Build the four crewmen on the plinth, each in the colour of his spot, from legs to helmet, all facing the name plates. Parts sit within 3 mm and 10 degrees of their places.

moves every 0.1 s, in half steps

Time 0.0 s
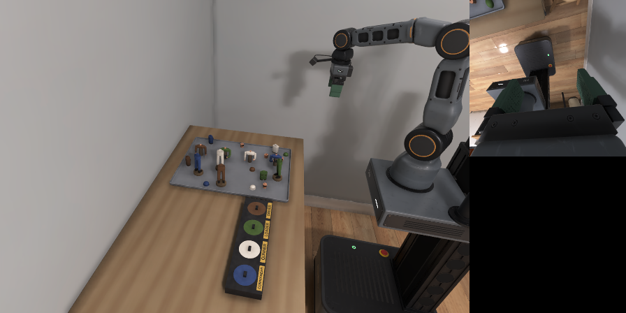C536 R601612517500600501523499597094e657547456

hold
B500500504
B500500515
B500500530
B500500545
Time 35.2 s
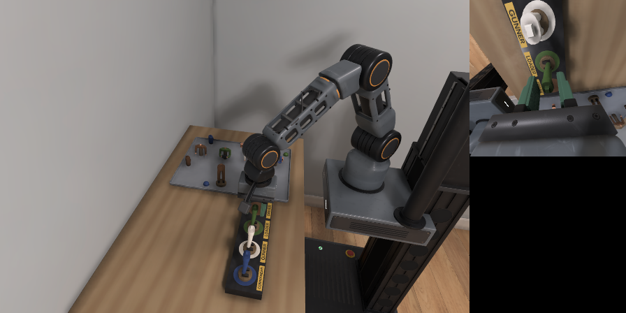C536 R517647388499600501402499520032e582559426

R496434508500508500500
R489438522500522500500
R479454541500538500500
R468470563500552500500
R461482585500560500500
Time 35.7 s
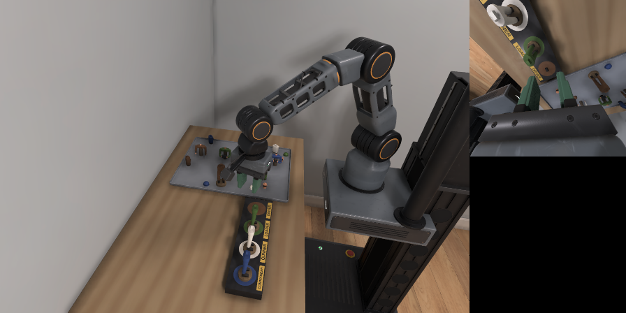C536 R511634400499600501414499551032e585556431

R453494600500562500500
R447506608500564500500
R447516610500564500500
R449522606500562500500
R455526595502560500500
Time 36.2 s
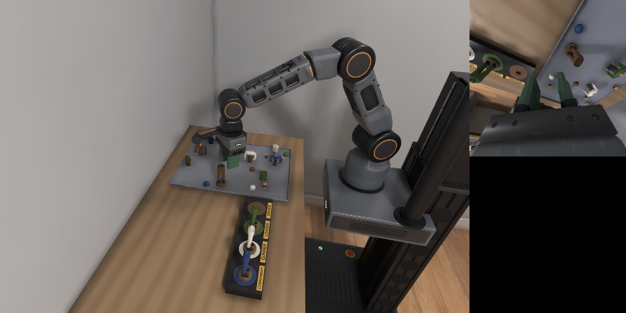C536 R497637429500600500459500591032e577559440

R463530579502558500500
R472530559500548500500
R479530541500538500500
R487528524502524502500
R496524510502510502500
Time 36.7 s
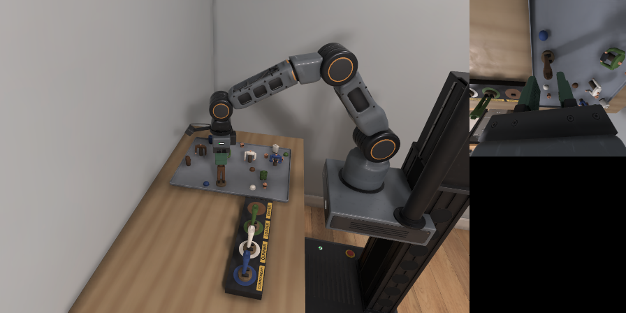C536 R491645441500600501494499600032e570563445

R502516502500502500500
hold
R500502498
hold
hold
hold
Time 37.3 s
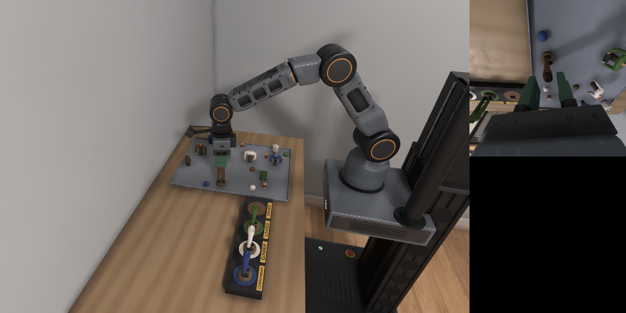C536 R491647441500600501494499600032e569564445

hold
hold
R500510500
R500522500
R500530500
R500532500
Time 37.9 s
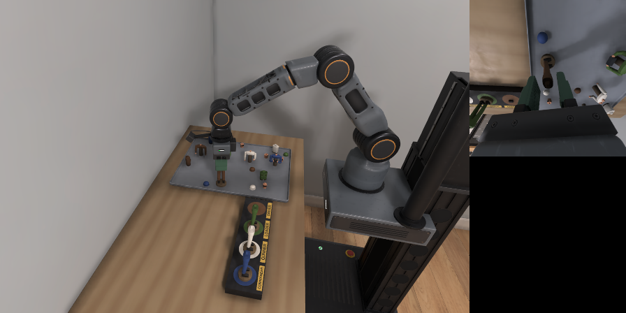C536 R491651441500600501494499600032e568565445

R500528500
R500522500
R500516500
R500510500
hold
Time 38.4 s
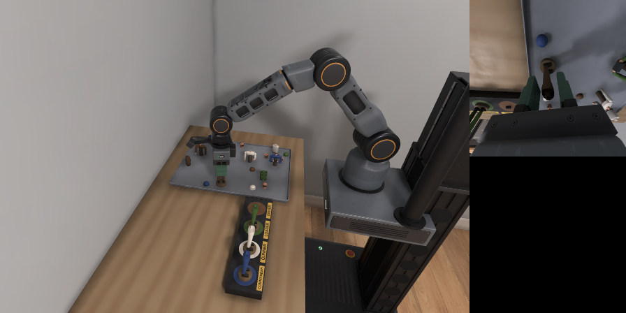C536 R491656441500600501494499600032e566567445

hold
hold
R500500500500500500468
hold
hold
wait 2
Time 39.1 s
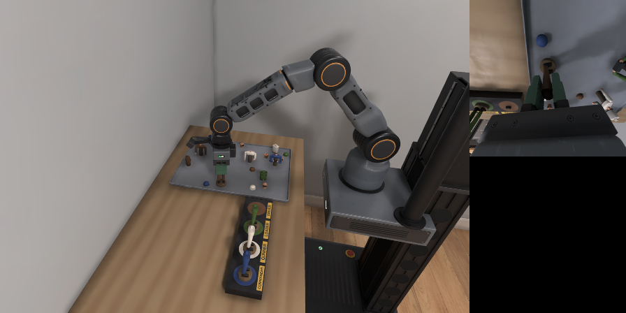C536 R491656441500600501494499600017e566567445

hold
R500492500500502500500
R502478500500504500500
R506468494500514500500
R510470488500528500500
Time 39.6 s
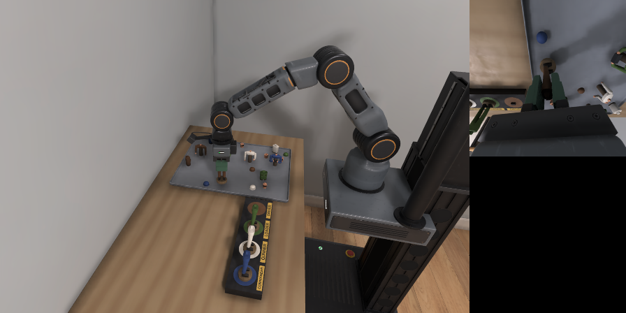C536 R492651440500600501502499600016e568565444

R517472479500540500500
R523472473500552500500
R529472467500556500500
R533470461500558500500
R537472457500560500500
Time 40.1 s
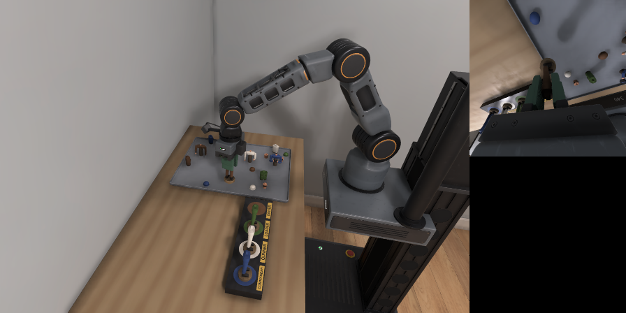C536 R500644431499600501551499586016e575560442

R541474455500560498500
R543476453498560498500
R542480451498560500500
R540484451500560500500
R539488453500560500500
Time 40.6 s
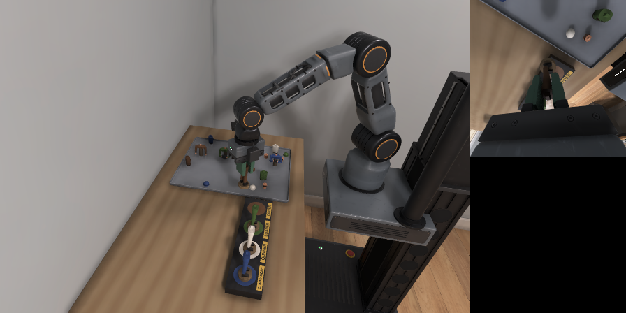C536 R511638418500600501590500544016e585555438

R537494457500560500500
R535502461500560500500
R529508467500556498500
R523512473498550498500
R515520481498542500500
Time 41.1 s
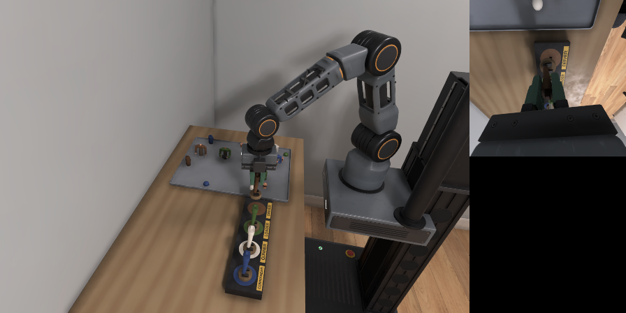C536 R519640409500600500600500494016e590553436

R514528486500532500500
R508530492500520500500
R502524498500508500500
R502516500
hold
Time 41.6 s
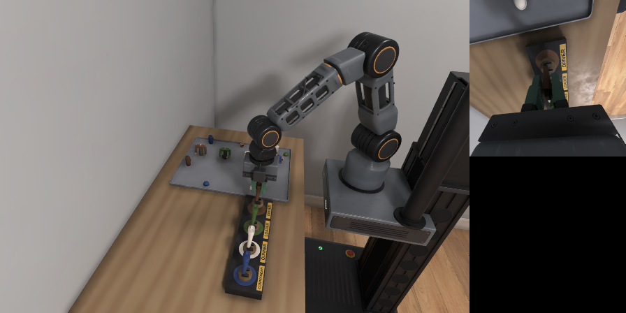C536 R521646407500600500598500481016e588554435

R500500500
hold
hold
R500500500
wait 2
R500506500500502502500
R500512500
R500514500
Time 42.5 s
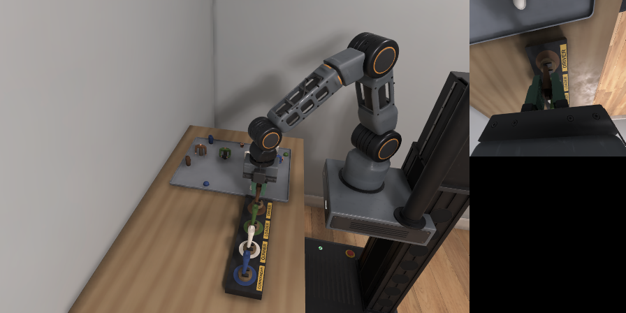C536 R521648407499600500598501480016e588554434

R500514500
R500512500
R500510500
R500510502
R500508502
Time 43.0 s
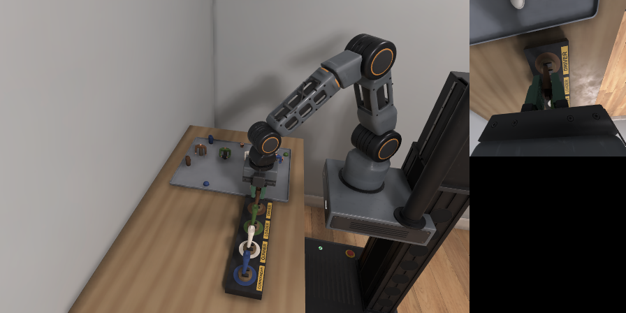C536 R521651407499600500598501480016e586555434

R500506500
R500504500
hold
hold
R500502500
hold
hold
R500502500500500500517
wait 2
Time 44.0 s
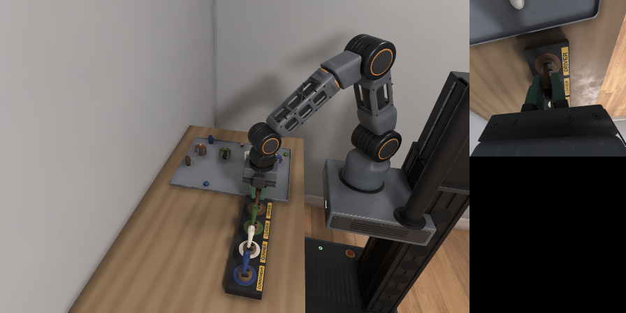C536 R521651407499600500598501480018e586555434

hold
hold
hold
R500490500
R500472500
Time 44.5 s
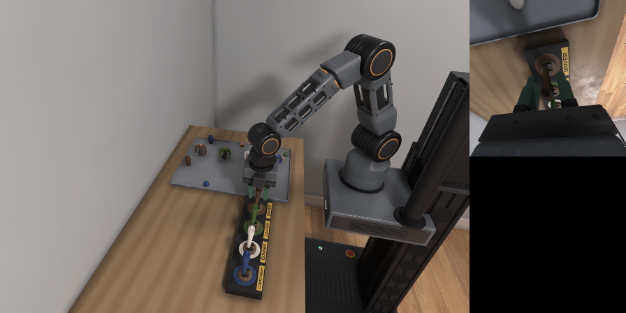C536 R521651407499600500598501480033e586555434

R498454502
R498446504
R491448518500494500500
R481458545500488500500
R468472573500484500500
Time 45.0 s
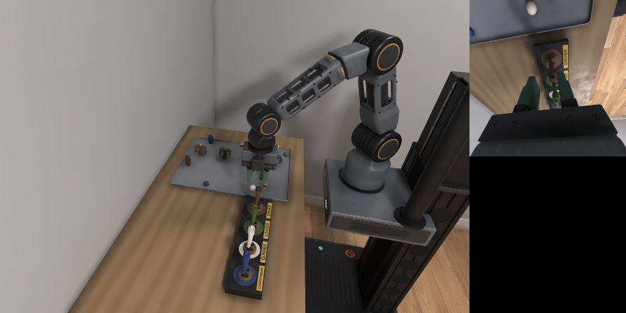C536 R519638412499600500599501485033e591552437

R461486593500480500500
R457498603502480500500
R455506607502482500500
R455512607500482500500
R455514607500484500500
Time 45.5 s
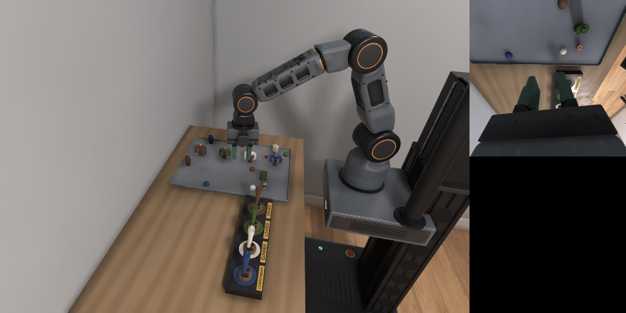C536 R507637440499600500600501503033e585554445

R453516608502486500500
R455520605502486500500
R455522605500484500500
R455524605500484500500
R455526605502486500500
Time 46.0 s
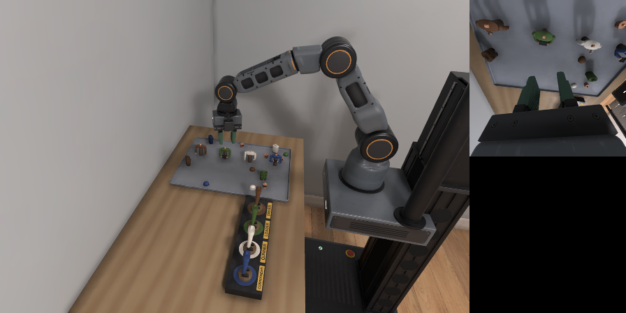C536 R494642469500600500598500517033e572563455

R455528605502486500500
R455530603502484502500
R457532599500482502500
R461532593500482500500
R465534583502482500500
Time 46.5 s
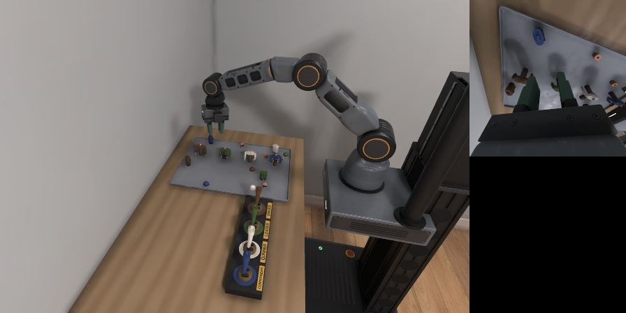C536 R483650497501600500595499533033e559579469

R470532565502484502500
R479530547500488502500
R487528528500494500500
R494522510
R498514500
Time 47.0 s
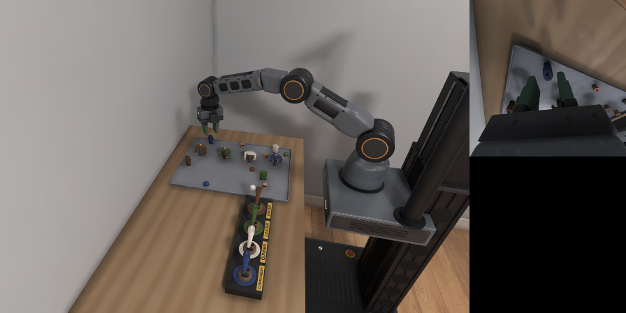C536 R478658509501600500591499541033e553592476

R500506500
hold
hold
hold
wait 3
R500510500
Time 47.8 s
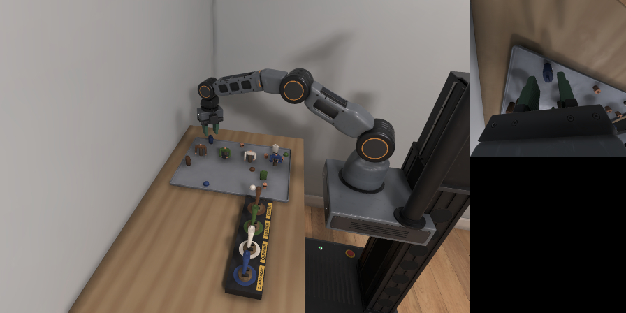C536 R477659509500600500591500541033e553592476

R500520498500502500500
R500526498
R500528500
R502524500
R500520500
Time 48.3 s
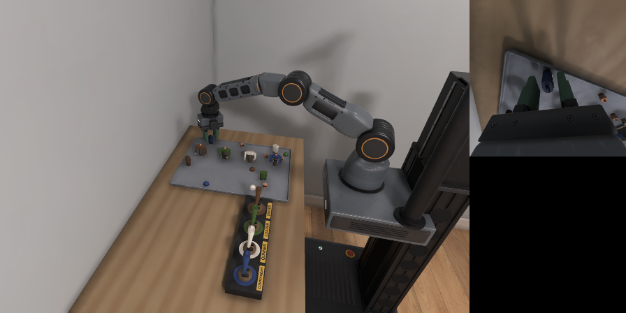C536 R478666508500600500592499540033e552594476

R500514500
R500508500
hold
hold
hold
R500500500500500500467
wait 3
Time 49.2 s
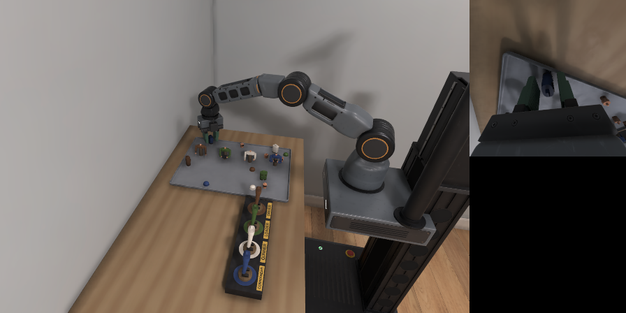C536 R478667508500600500592500540033e552595476

hold
hold
hold
hold
R500490500
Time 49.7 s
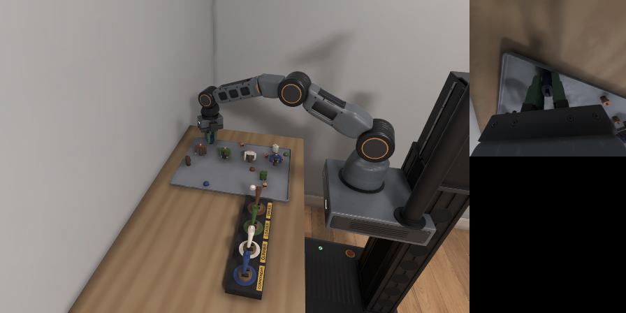C536 R478667508500600500592500540017e552595476

R502470496
R505452476500504500500
R510442444500510500500
R515442413500514500500
R521448395500514500500
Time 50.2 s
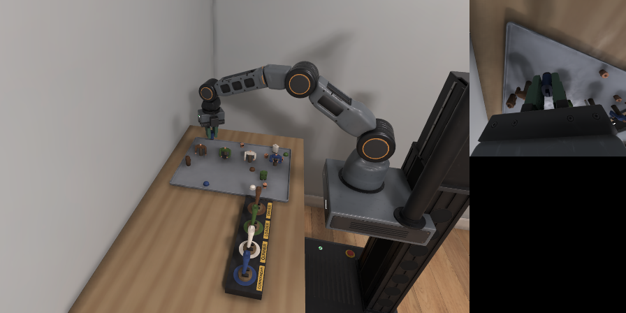C536 R480655497500600501594500534017e556582469

R522458387500514500500
R522466385500514498500
R524468381500514498500
R524472381498512500500
R524474381498510500500
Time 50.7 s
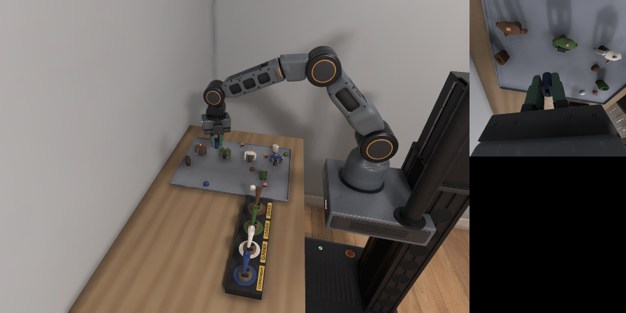C536 R487645465500600501598500522017e566567454

R522476381498510498500
R522478379500512498500
R522482379500512500500
R522482381498510500500
R522482381498510500500
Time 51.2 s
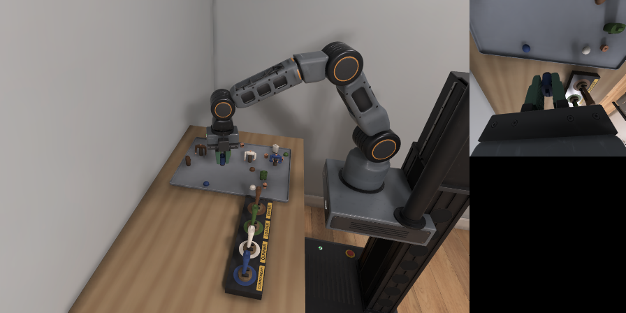C536 R493639432500600501599500511017e572562441

R524484379500510500500
R524486379500510500500
R522486379498510500500
R522488377498510500500
R524490379500512498500
